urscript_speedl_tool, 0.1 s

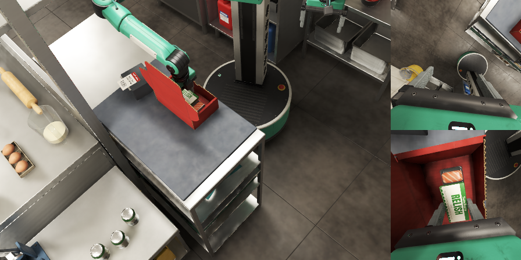R -207 1203 903, 0 100 2, 71 -1 70, 54. L 299 906 921, 0 100 0, -94 0 35, 110. Base. Camera 2161, -12 85 51, 99 14 0

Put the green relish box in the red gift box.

speedl(in_tool([-0.003, 0.004, 0.032, 0.00, 0.00, 0.00]), a=5) # right
rq_move(140) # right
speedl(in_tool([0.000, 0.000, 0.000, 0.00, 0.00, 0.00]), a=5) # left
rq_move(0) # left
set_base([0.000, 0.000, 0.00])
